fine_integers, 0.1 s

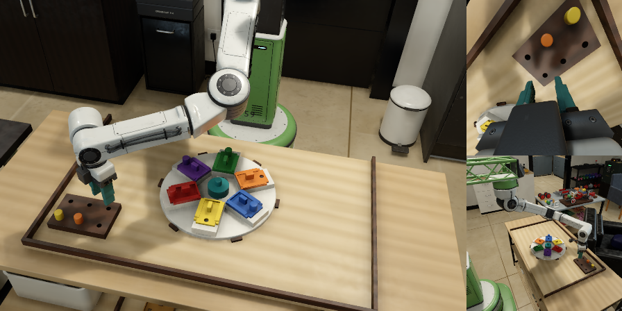R 789 -256 94, -1 1 -100, -51 -86 0, 40. Base. Camera 1524 223 986, -73 -14 -67, -21 98 3
78913,-25627,9437,-30280,8225,156,4045,0,0,0

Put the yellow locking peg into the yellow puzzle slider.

81989,-31513,8496,-30300,8224,6,4045,7,-9,-3
